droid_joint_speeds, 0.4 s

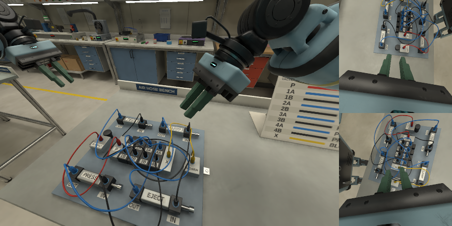R joints 129 37 -70 106 122 -81 -26, 429 -49 254, -13 56 -82, 98 21 -1, 23. L joints 137 39 -90 39 127 -116 -97, 588 356 254, -19 -55 -81, -94 35 -2, 23. Torso joints 366. Base. Head -1 41. Camera 213 -1 426, 76 -1 -65, -1 -100 0

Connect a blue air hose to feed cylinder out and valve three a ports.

done
